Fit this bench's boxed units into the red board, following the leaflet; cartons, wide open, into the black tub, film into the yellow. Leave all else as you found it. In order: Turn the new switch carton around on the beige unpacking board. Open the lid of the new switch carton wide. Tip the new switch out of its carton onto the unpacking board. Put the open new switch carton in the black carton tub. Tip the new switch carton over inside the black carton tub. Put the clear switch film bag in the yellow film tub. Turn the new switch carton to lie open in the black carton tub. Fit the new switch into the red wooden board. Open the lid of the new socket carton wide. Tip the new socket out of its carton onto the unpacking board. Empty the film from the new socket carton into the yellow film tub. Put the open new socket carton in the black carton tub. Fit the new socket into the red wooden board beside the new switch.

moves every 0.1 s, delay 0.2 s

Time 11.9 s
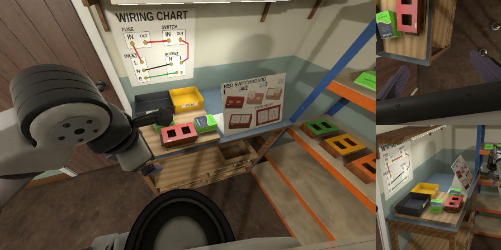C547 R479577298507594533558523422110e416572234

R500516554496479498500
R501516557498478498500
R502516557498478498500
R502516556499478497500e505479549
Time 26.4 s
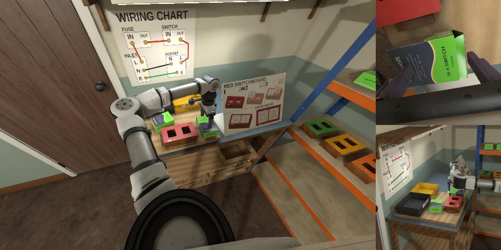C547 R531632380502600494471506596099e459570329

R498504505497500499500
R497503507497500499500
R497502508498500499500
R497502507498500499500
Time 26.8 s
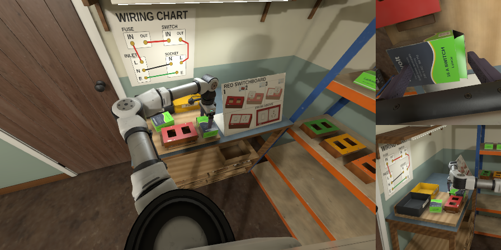C547 R531633380503600490471510595099e459571329

R497502507498500500500
R498498505500500500500
R500493500503500501500
R504491490504500501500
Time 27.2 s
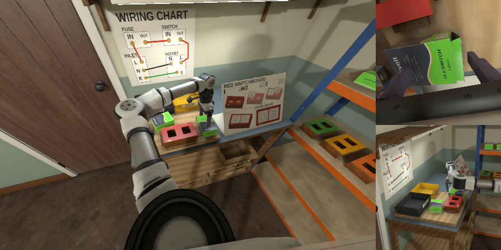C547 R530633383504599486471515595099e461572330

R508493481504500501500e492495495
R506497484503500501500e493500496
Re498501499
hold
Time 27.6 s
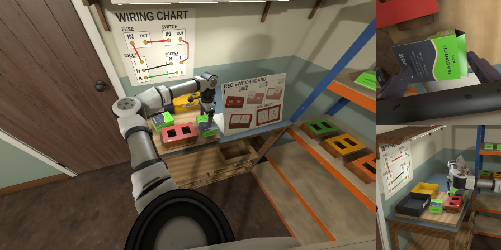C547 R531630379503599490471510595099e459570329

hold
R499501502500501500500
R498503504
R498504507498501500500
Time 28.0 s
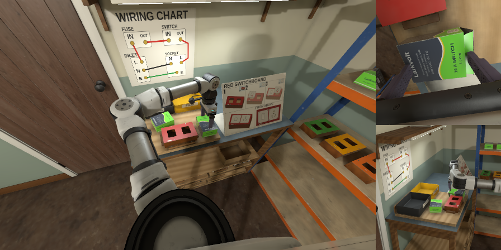C547 R532630378502600492471509595099e458570328

R498504509497501499500
R497503511496500498500
R497503511494500498500
R497503510491500498500
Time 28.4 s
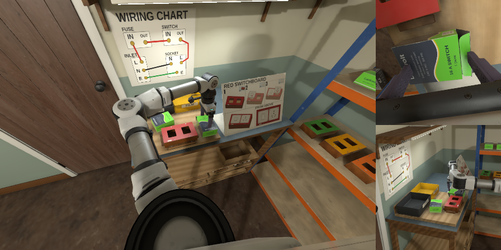C547 R531631380503599489473511596099e460571329

R498502509490500497500
R497502509489500497500
R498502509488500497500
R498504508487500497500
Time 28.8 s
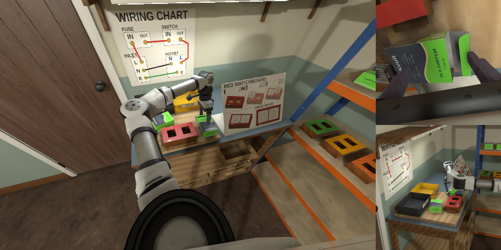C547 R530633384506597478473523594099e464574332

R498506508488500496500
R498508507489500497500e521506508
R499508505490500497500e521501508
R500505503
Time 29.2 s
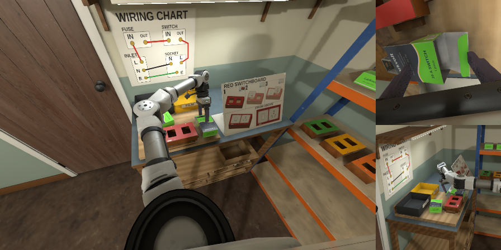C547 R529634388511592461475540588099e472577335

hold
hold
hold
R501490498502500501500
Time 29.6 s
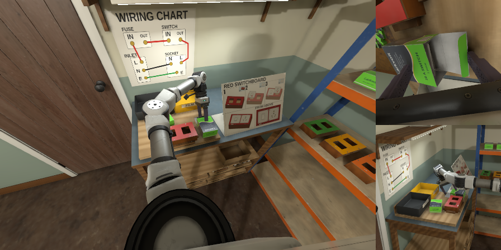C547 R529636389514587453476549584099e478578337

R503481495505501502500
R504480488505501502500
R505487484503500501500e484484493
R504499486500500500500e490487495
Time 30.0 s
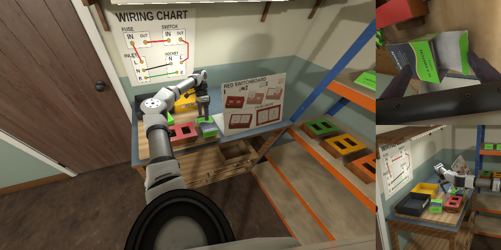C547 R529633388512589456476546586099e476575337

R502508491497500499500e497496498
R500511500496500498500
R498509509496500498500
R497505513496500499500
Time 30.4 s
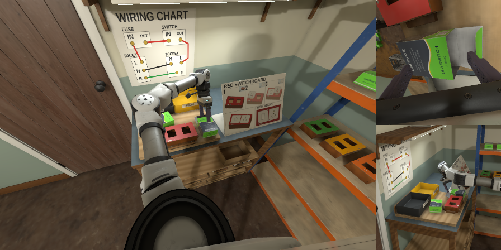C547 R530631383511590457476544586099e472571335

R497503512497500500500
R498504510498500500500
R498506508
R498508507499500499500
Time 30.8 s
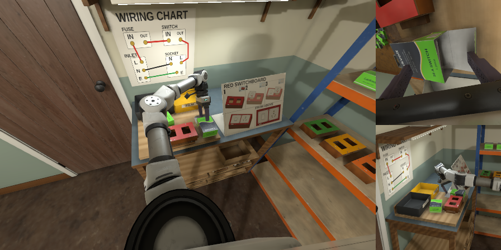C547 R529634388513587452477550584099e478574337

R498509505498500499500
R499506503
hold
hold
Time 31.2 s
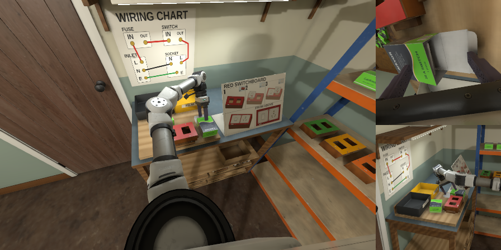C547 R529636390514586450477551583099e481576338

R500487499501501501500
R500472498501503501500
R500457495502511504500e505470499
R499453491504518508500e511454498
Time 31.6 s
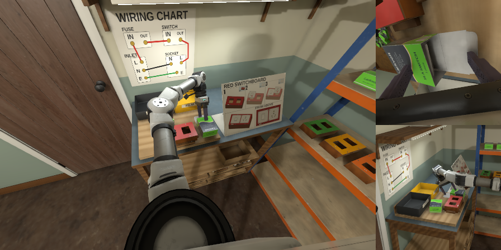C547 R528635390513586450477551583099e481576338

R499452489507524511500e512445494
R498456488508527511500e509451491
R498464488509530511500
R499474488511531511500
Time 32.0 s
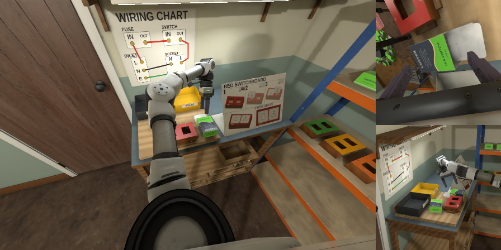C547 R528615387490589456495543590099e485554336

R500483489513533510500e492472488
R500489490514534509500e487477487
R502495490515534508500e484478486
R503501490516534506500e479486487
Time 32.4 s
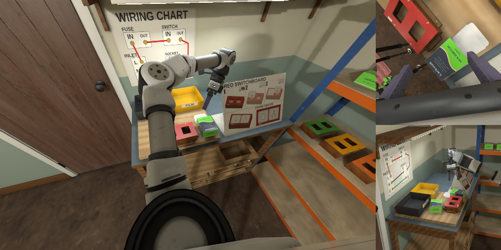C547 R527605383465591478527532591099e484544332

R505508490516534504500e473499490
R505516491516533502500e467519496
R506526492515531501500e466528498
R507535492515530499500e469525496
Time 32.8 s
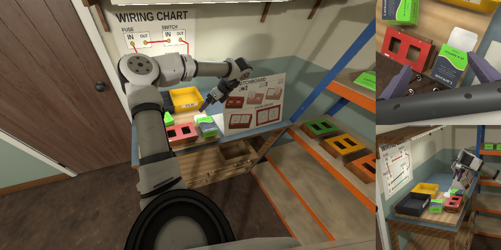C547 R529605379456588519566517573099e475539327

R508544492514529498500
R507546491513526497500
R505532493508517498500
hold
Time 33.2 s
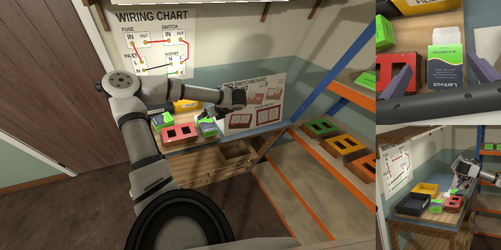C547 R532619375473580553591504541099e463548326

R501501500
hold
R499502502
R496510508
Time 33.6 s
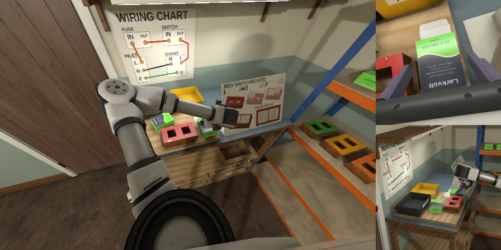C547 R533627373483576562596500526099e459552325

R494518515
R495522515
R497519511
R498511506
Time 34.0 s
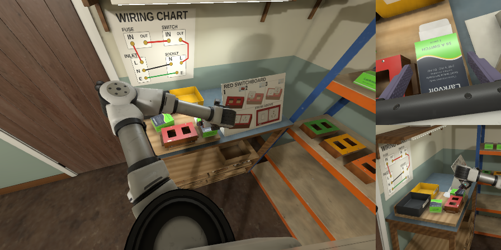C547 R532632377483576562596500527099e459556326

R499504502
hold
hold
hold
